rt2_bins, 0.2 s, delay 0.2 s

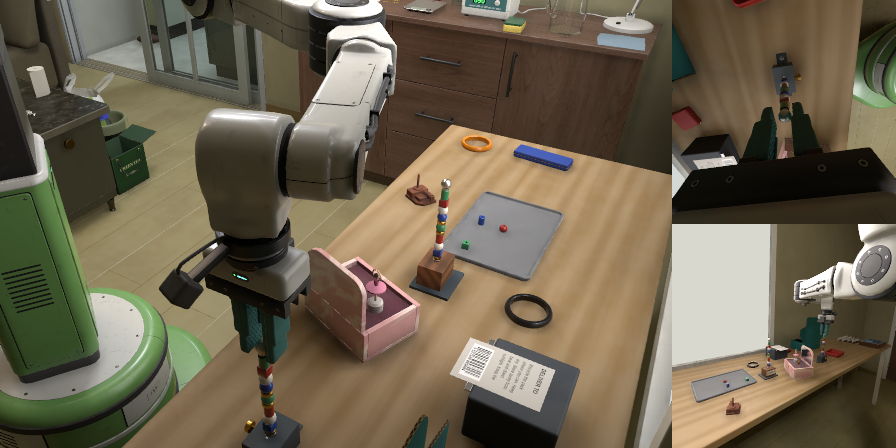R 183 -614 955, 0 0 -100, -59 81 0, 22. Base. Camera 60 -1052 1413, 36 75 -56, 90 -43 0

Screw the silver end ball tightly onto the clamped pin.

0 128 128 128 128 128 128 228 128 128 128
